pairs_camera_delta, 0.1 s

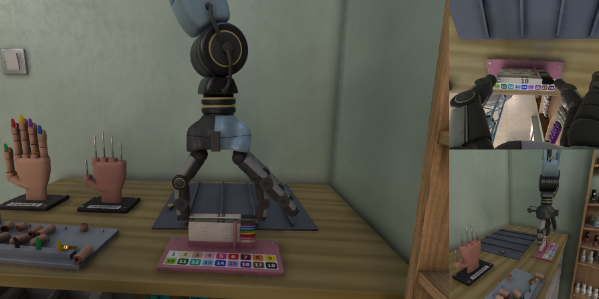R -8 110 503, 1 98 18, 100 0 -7, 121, tips 0 -70 179, 30 126 155, 0 75 179, -30 126 155. Base. Camera 284, 0 -98 -18

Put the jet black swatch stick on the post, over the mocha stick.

position x=+0 y=+6 z=+1 grip=-14 thumb thumb_x=+0 thumb_y=+5 thumb_z=+0 index index_x=+0 index_y=+0 index_z=+0 middle middle_x=+0 middle_y=-6 middle_z=+1 ring ring_x=+0 ring_y=-1 ring_z=+0 | base forward=+0 left=+0 turn_left=+0.0
